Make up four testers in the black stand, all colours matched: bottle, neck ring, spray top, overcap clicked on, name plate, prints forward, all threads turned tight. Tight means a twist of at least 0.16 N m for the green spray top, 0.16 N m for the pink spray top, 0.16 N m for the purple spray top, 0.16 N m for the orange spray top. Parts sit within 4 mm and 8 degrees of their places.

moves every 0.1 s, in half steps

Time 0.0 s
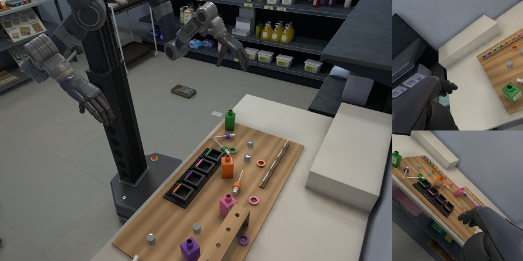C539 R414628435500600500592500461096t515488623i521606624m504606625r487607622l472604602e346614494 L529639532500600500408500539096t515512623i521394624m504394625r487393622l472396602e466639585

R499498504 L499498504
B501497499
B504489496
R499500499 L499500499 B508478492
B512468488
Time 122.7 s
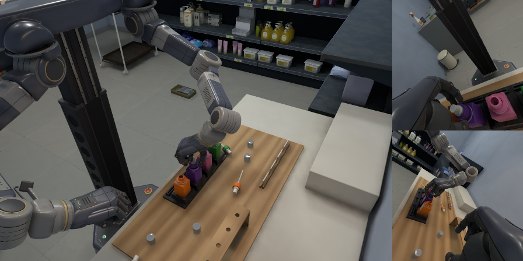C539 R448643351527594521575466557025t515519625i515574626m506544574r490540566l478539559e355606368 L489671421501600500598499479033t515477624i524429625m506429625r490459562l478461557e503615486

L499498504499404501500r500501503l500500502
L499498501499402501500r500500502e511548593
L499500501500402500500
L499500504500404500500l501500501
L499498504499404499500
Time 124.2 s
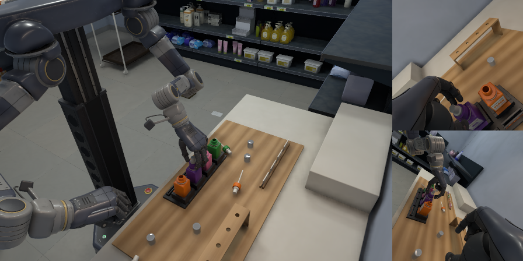C539 R448643351527594521575466557025t515519625i515574626m506544574r490540566l478539559e356606368 L489670421500600499420500561031t515476624i524429625m506430625r490459566l479461559e485646510

L500500506501476499500i500509500
L500500503501492499500t500498501i500504501m500504501r500500501l500500501
Lt500497500i500504500m500505500
Lt500494498m500502499r500499500
Lt501486496i499506498m500505497r500500497l501500497
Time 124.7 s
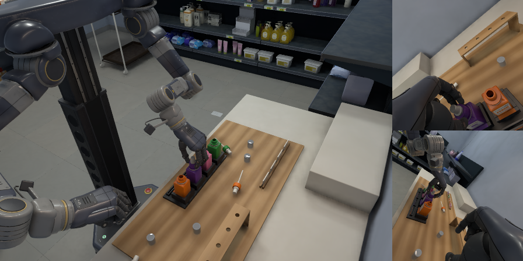C539 R448643351527594521575466557025t515519625i515574626m506544574r490540566l478539559e355606368 L489670421500600500414500551022t515472625i524436626m506435626r490460566l478461560e484646507

Lt502480493i499508497m500507496
L499500504t502482494m500508497r500500497
L499500504500506500500t502480494i498511497m500510497r500500497l501499497
L499498504500526500500t502479493i498512496m500511496r500500497
L500500503500548500500r500500497e514498537
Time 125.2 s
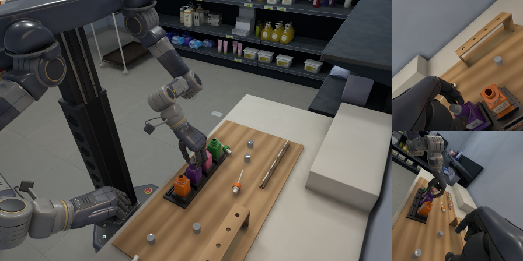C539 R448643351527594521575466557025t515519625i515574626m506544574r490540566l478539559e355606368 L489671421500600500419500559019t516470624i524436625m506436625r490460561l479460555e484646509

L500500503500572500500t501479493r500500497l500500498
L500500503501590501500i498511497l500500498
L500500503501596501500t501477492i498512497m499511496r500499497l500500498e541474547
L500500503499598501500m499510496l500499498
L499500504499598501500t501478492i498511496
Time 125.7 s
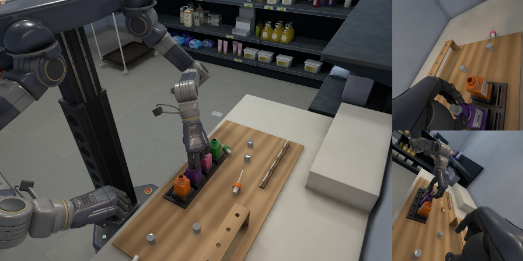C539 R448643351527594521575466557025t515519625i515574626m506544574r490540566l478539559e356606368 L489671421501600501487499599018t516470624i524437625m506436625r490459558l479460552e493641521

L500500503500596503500t501480494m500509497r500499499
L500500503501596501500t501481494i498510497m500508497l500499499
L500500503500598500500r500499499
L500500503499598501500i498509497r499499499
L500500503500598503500t500481494r499499499
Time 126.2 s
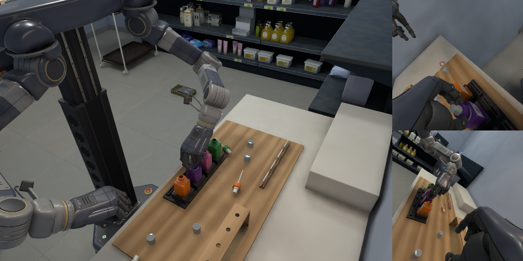C539 R448643351527594521575466557025t515519625i515574626m506544574r490540566l478539559e355606368 L489671421501600500571499570019t516470624i524436625m506436625r490458556l478458551e504628513

L499500501501598501500
L499498501500598500500e502446405
L497498503500598500500
L500500503500596500500t500480493i499510497r500499500
L500498503499596499500
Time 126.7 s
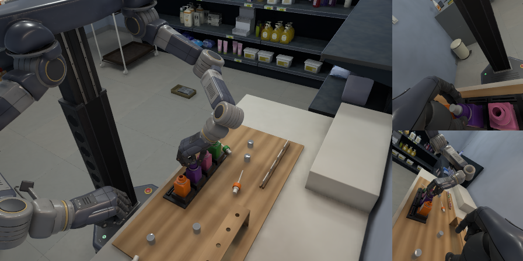C539 R448643351527594521575466557025t515519625i515574626m506544574r490540566l478539559e355606368 L489671421500600500599500485019t516470624i523436625m506436625r490457556l478458551e503615488

L497498503499592499500
L497498503500574500500e465464436
L500498503500550500500
L501498504500524500500t495480493i498511497
hold
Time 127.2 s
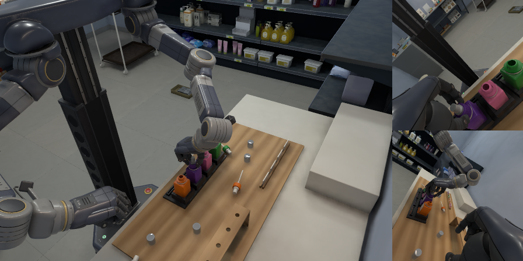C539 R448643351527594521575466557025t515519625i515574626m506544574r490540566l478539559e355606368 L489671421499600500575500433018t520470624i524436625m505438624r490457556l478458551e497608474

hold
Lt492481493i499512496m501506498
Lt495487496i500508498m501504499
Lt499497500i500502500m500501500
Lt500501500i500499500m500499500
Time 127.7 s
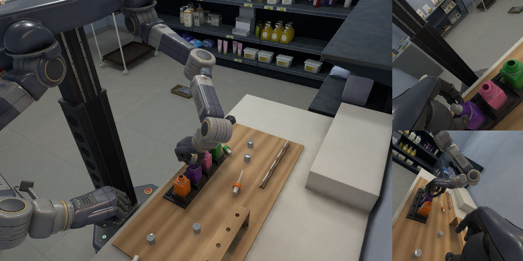C539 R448643351527594521575466557025t515519625i515574626m506544574r490540566l478539559e355606368 L489671421499600500574500433019t520470624i524435625m506437625r490457556l478458551e497608474

Lt500502500i499498500m500498500
Lt499503500i499497500m500497500
hold
Li500499500m500498500
hold
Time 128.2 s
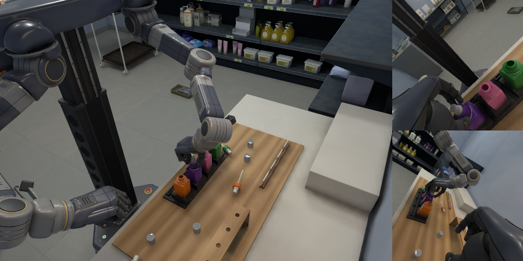C539 R448643351527594521575466557025t515519625i515574626m506544574r490540566l478539559e355606368 L489671421500600500574500433026t520474624i523432626m505434625r490457556l478458551e497608474

L499498504500496500500t499503500i500497500m500496500r500501501l500501501
L499498504500476500500t497503500i501497500r500500503
L500500506499452499500t496503500m501496500r500501504l501502505
L500500506499426499500r500503505l501501504
L499500504500408500500t498501500r500502506l501501506e536536579
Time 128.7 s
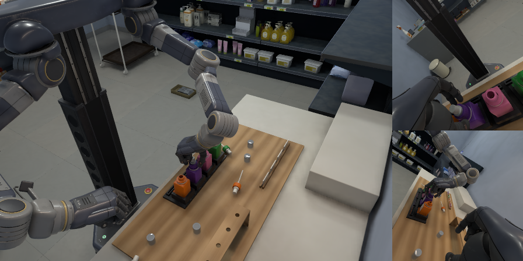C539 R448643351527594521575466557025t515519625i515574626m506544574r490540566l478539559e355606368 L489671421501600500593499462033t516477624i524429626m506429625r490459560l478460555e501613482

L499498504499402501500
L499498504499402501500r500499503l501501503
L497498503500402500500r500500502l500500502e511546596
L497500503500400500500l500500501
L497500503500400500500
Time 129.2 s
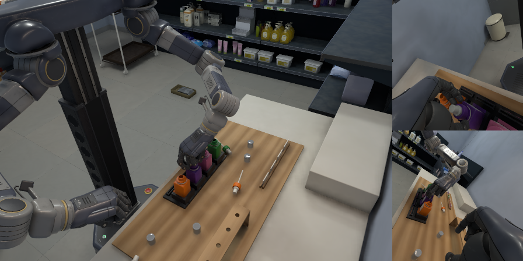C539 R448643351527594521575466557025t515519625i515574626m506544574r490540566l478539559e355606368 L489671421501600501585499553034t516478624i524429626m506429625r490460566l479461559e505625508

L497498503499402499500e484540575
L497498503497402500500
L497498503499408501500t499499500i500502500
L497498500499426501500t500494499i500504499m500502500r500500499
L499498499500450500500t500495500i500506500m500504500r500500501
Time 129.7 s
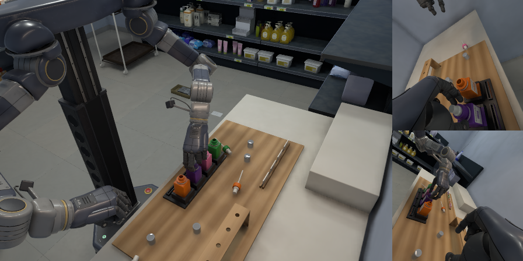C539 R448643351527594521575466557025t515519625i515574626m506544574r490540566l478539559e355606368 L489671421500600500521500598033t515477624i524430626m506429625r490460566l479461559e498636522

L501500501500474500500t500491500i500505500m500511500r500500501
Lt499497500i500504500m500504500
Lt499502500i500505500m500499500
L499500504t501490497i499505499m500503498r500500499l500500499
Lt502478493i499509497m499510496r500500497l500500497
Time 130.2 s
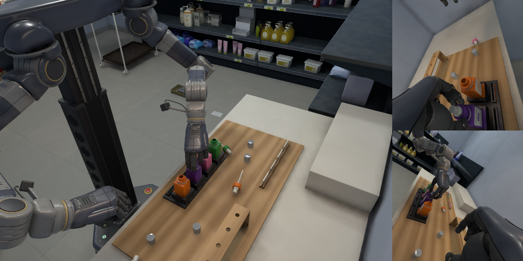C539 R448643351527594521575466557025t515519625i515574626m506544574r490540566l478539559e356606368 L489671421500600500504500600022t515473624i524437626m506434625r490460566l479461559e497637523

L499500504500508500500t502477493l501500497
L499500504500526500500t502482494r500500497e518480496
L500500503501548499500t502480493i498510496m500510496r500500497l501499498
L501500504501574499500t500481493l501499498
L501498504500588500500i498510497r500500497l500500498
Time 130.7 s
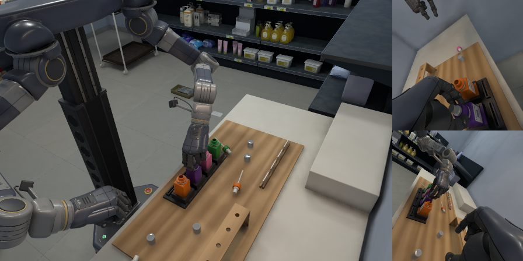C539 R448643351527594521575466557025t515519625i515574626m506544574r490540566l478539559e355606368 L489671421501600501531499595018t519469624i524437625m506435624r490460562l479460556e502632520

L499496501499576501500t496479493i498512497m500509497r500500497l500500498
L497496503499552501500t493477491i498514495m500510496l500500498
L496496504499526501500t491474489i498516494m501511495r500499497l500499498
Lt489474489l500499498
Lt488474489
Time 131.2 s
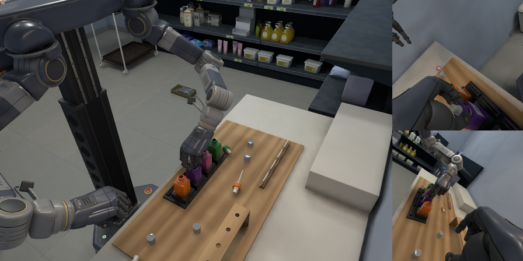C539 R448643351527594521575466557025t515519625i515574626m506544574r490540566l478539559e355606368 L489671421500600500572500570015t525468623i523437625m505438624r490459558l479460552e505627514

Lt487474489m501510496r500499499l500499499
hold
Lt492485495i499508498m500506498
L499498504t500499500i500501500m500501500r500501500l500501500
Lt501501500i500498500m500499500
Lt500503500i500497500m500497500
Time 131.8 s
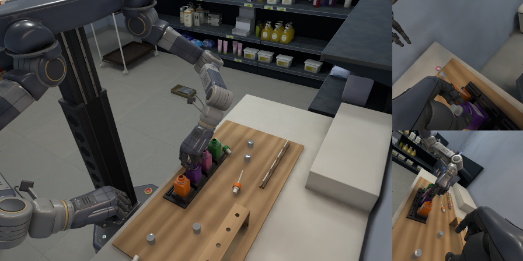C539 R448643351527594521575466557025t515519625i515574626m506544574r490540566l478539559e355606368 L489671421500600500572500569019t526470624i524435625m505437624r490459557l478459551e505627514

Lt499503500i500496500m500496500
L500498503500502500500t496507500i500494500m500493500r500500502l501500502
Lt493507500i500495500m501493500
Lt492505501m501495501r500500505l501501505
Lt494503501l500501503
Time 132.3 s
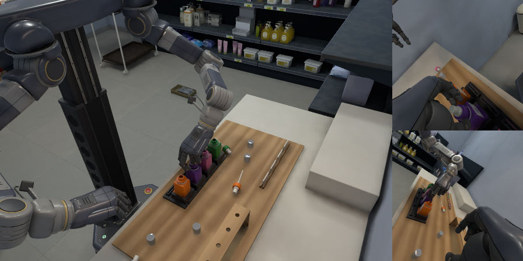C539 R448643351527594521575466557025t515519625i515574626m506544574r490540566l478539559e355606368 L489671421500600500573500569034t518478624i524429625m506428625r490460561l479460555e505627513

Lt496501500i500499500
L500488503r500500502l500500502
L500462503r500500502
L503442503499492499500
L510440499497480494500r500500502l500500502e517476509
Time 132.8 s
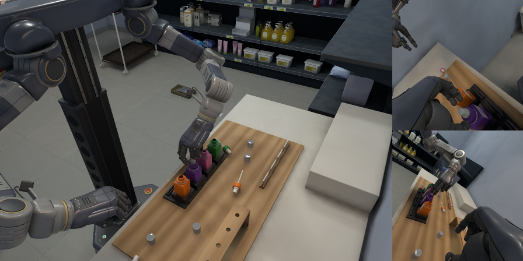C539 R448643351527594521575466557025t515519625i515574626m506544574r490540566l478539559e355606368 L489662421501600499569500572035t516478624i524428625m506428625r490460564l479460557e506625513

L518450496496466493500t499503500i500497500m500497500r500500502e515480518
L528466495493452490500
L534484492490442487500i500498500
L537502489492434486500
L538518488494428483500
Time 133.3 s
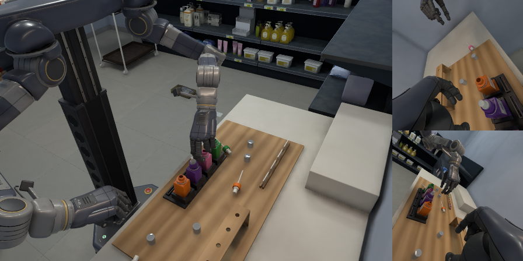C539 R448643351527594521575466557025t515519625i515574626m506544574r490540566l478539559e355606368 L499657418514599497524499597041t515481624i524425625m506425625r490460566l478460559e507624519

L541532485496424479500
L541538482499424479500
L538538482502426479500
L540540483504428482500e481508432
L540540483507430482500
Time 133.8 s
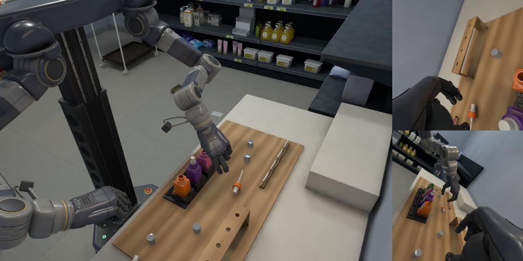C539 R448643351527594521575466557025t515519625i515574626m506544574r490540566l478539559e355606368 L511667414528595515455499589041t515481624i524425625m506425625r490460566l478460559e503629508

L543540483510430482500
L543540483511430483500
L540538486513434487500
L535532488513442490500
L531530489511448492500
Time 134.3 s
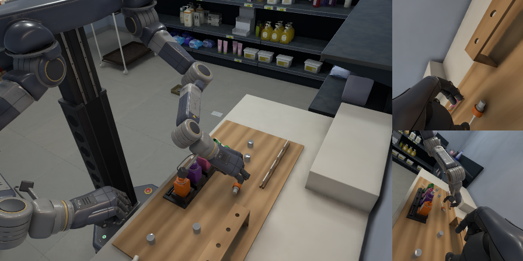C539 R448643351527594521575466557025t515519625i515574626m506544574r490540566l478539559e355606368 L522677410522588541412499547041t515481624i524425625m506425625r490460566l478460559e494625483

L521528496509462494500
L511528503506480497500
L504520504501492499500
hold
hold
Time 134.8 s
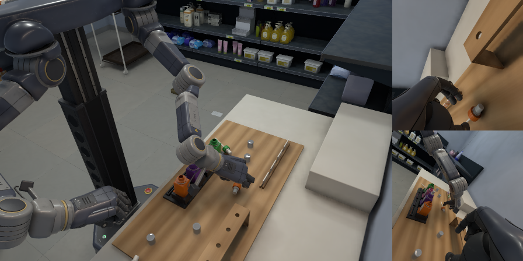C539 R448643351527594521575466557025t515519625i515574626m506544574r490540566l478539559e355606368 L525682410517587547406500534041t515481624i524425625m506425625r490460566l478460559e487622473

hold
L500522511
L501546518500502500500
L503550520e496514507
L503542517499502499500t500496500i500504500m500504500e496510501
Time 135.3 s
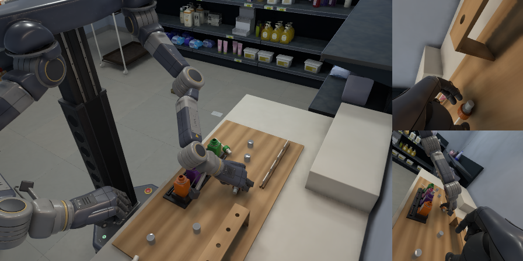C539 R448643351527594521575466557025t515519625i515574626m506544574r490540566l478539559e355606368 L525691413518586547406500535041t515481624i524425625m506425625r490460566l478460559e486625474

L503524511t500495500i500505500m500505500
Li500505500m500505500
L499500504500500500500t500496500i500505500m500505500
L497500503t500497500i500505500m500505500
Lt500497500i500505500m500505500
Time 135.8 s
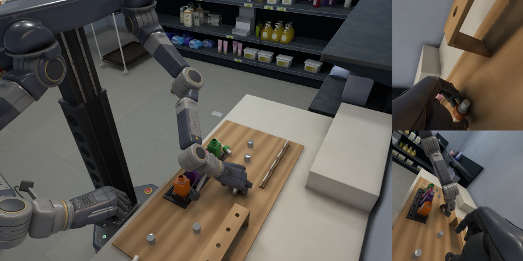C539 R448643351527594521575466557025t515519625i515574626m506544574r490540566l478539559e355606368 L525694413518586547407501536027t515475624i523433625m506433625r490460566l478460559e486626475

Lt500497500i500505500m500505500
Lt500497500i500505500m500505500
Lt500501501i500506500m500500499
L499500504t500497500i500502500m500502499
Lt501489497i500504498m500505498r500500498l501500499
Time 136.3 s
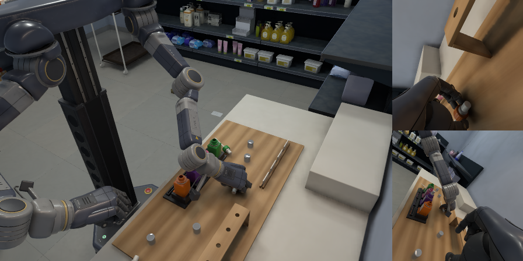C539 R448643351527594521575466557025t515519625i515574626m506544574r490540566l478539559e355606368 L525693413518587547407501536024t515475625i523436626m506436625r490460566l478460559e486626475

Lt502482495i499506497m500508497r500500497l501500497
L499496501t502482495i499508497m500509497
L496472496t501486496i499507498m500508497r500500497
L492444491499502501500t500489498i499505499m500506498r500500497l500500498
L482436493487510507500l500500498
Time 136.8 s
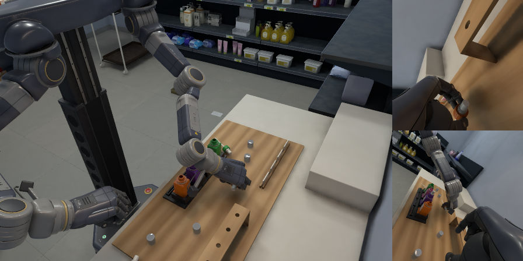C539 R448643351527594521575466557025t515519625i515574626m506544574r490540566l478539559e355606368 L524686411518588545407500537022t515473624i523436625m507436625r491460561l479460555e487625475

L472440497477520511500t501487496i499506498m499507497r500500497l500499498
L465448504467530518500t501485496i499507498m499508497l500499498
L458454508463536525500t501483495i499508498m499509497r499499497l500499498e538532595
L452454508460540531500l500499498e525532596
L449454505459544538500l500499498e511534596
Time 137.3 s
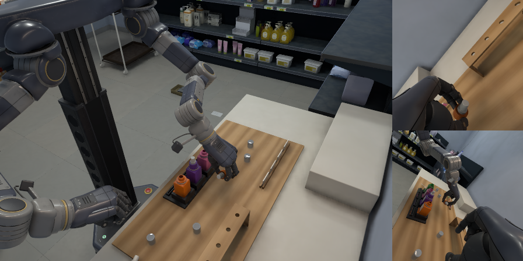C539 R448643351527594521575466557025t515519625i515574626m506544574r490540566l478539559e355606368 L512673410506599508424499565021t515473624i523436625m506437625r490459557l478459552e497632498

L448452504459546544500r500499499e499532588
L448450504460546548500e494526571
L449452502464548552500
L450454501470548555500m500508496r500499499
L452454497476546558500
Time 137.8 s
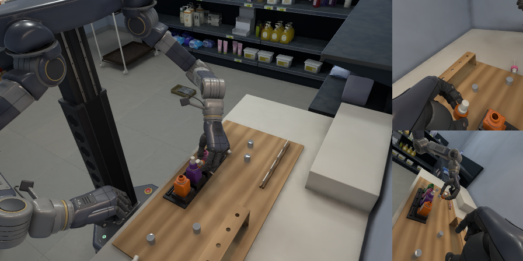C539 R448643351527594521575466557025t515519625i515574626m506544574r490540566l478539559e355606368 L496659409458589483460499592021t515473624i523436625m506437625r490458556l478458551e496638515

L452454494480546559500
L451454493484548561500
L449456494490546561500
L456466495495538552500
L470484496498526535500
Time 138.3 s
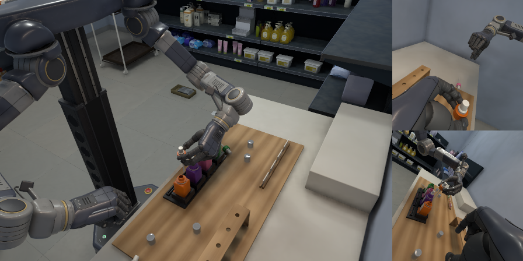C539 R448643351527594521575466557025t515519625i515574626m506544574r490540566l478539559e355606368 L482648407416555501500499600021t515473624i523436625m506437625r490458556l478458551e497635505

L483498500500514520500t500486496i500506498m500507497r500499500
L491502503500506508500t500489497i500505499m500506498
hold
Li499504499
hold
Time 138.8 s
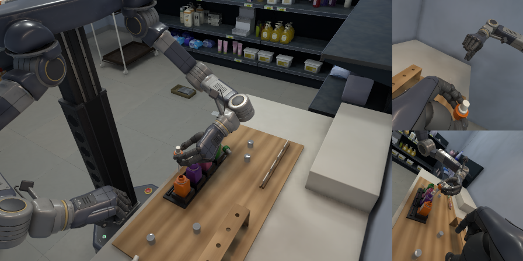C539 R448643351527594521575466557025t515519625i515574626m506544574r490540566l478539559e355606368 L481648407413550504505500600022t515473624i524436626m506437625r490457556l478458551e496634501

L500502500499500496500
L500510497496500487500
L499526499494500486500
L499548501
L499560501500500497500
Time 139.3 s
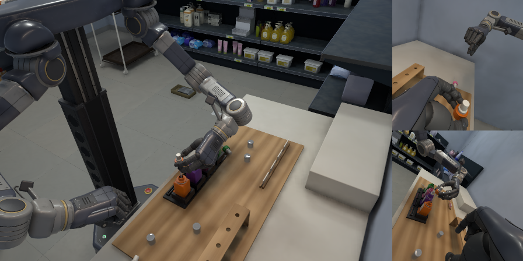C539 R448643351527594521575466557025t515519625i515574626m506544574r490540566l478539559e355606368 L481656406417556503505502600022t515473624i524436626m506436625r490457556l478458551e495635501

L500562503
L500556503
L499544504
L499530504e500500497
L500524503
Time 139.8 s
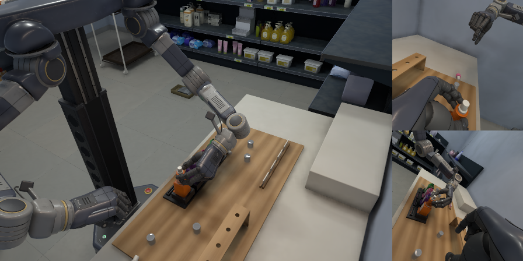C539 R448643351527594521575466557025t515519625i515574626m506544574r490540566l478539559e355606368 L481668406417556503505501600022t515473624i524436626m506436625r490457556l478458551e492637500

L500518503
hold
L500500503
L500500503
hold
Lm500506498
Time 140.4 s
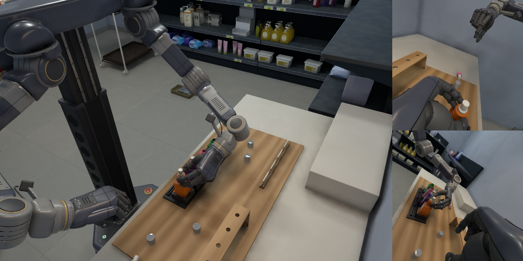C539 R448643351527594521575466557025t515519625i515574626m506544574r490540566l478539559e355606368 L481671406418557503505501600022t515473624i524436625m506436625r490457556l478458551e492637499

Lt500495499i500502499m500503499
Lt500501500i500499500m500499500
Lt500502500i500498500m500498500
Lt500502500i500497500m500497500
Lt500503500i500496500m500496500
Lt500505500i500493500m500493500r500502502l500501502
Lt500504500r500503504l500501503
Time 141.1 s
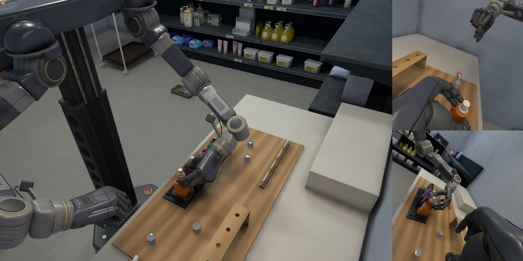C539 R448643351527594521575466557025t515519625i515574626m506544574r490540566l478539559e355606368 L481671406418557503505501600034t515479624i524429625m507430625r490458557l478459552e492637499

Lt500501500i500497500r500502507l501503504
Ll501501505
Lr500500504
L499498504499496493500l500500503
L497496506499490482500r500500502
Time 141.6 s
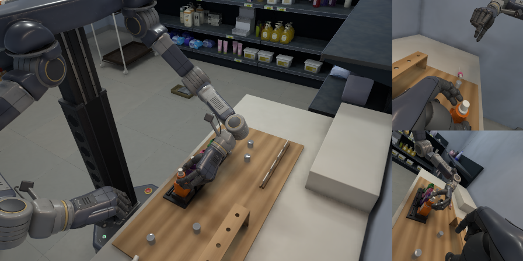C539 R448643351527594521575466557025t515519625i515574626m506544574r490540566l478539559e355606368 L481671406420560501503501600036t515479624i524428625m507427625r490460564l479461558e492638501

L496494507500482466500r500500502l500500502
L494492508503474452500
L491492508506470446500
L489492506507470445500
L487494504510470445500
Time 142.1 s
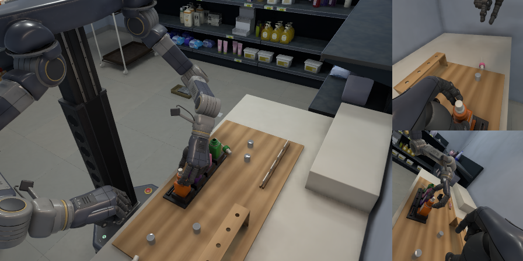C539 R448643351527594521575466557025t515519625i515574626m506544574r490540566l478539559e355606368 L480670407457590490478500597036t515479624i524428625m507427625r490460566l479461560e490642513

L489494503513470445500
L490496501517470444500
L492496500520470446500i500501500m500501500
L496496499517466461500t500497500i500502500m500502500
L500498500509462483500t500492499i500504499m500504499r500500498l500500498
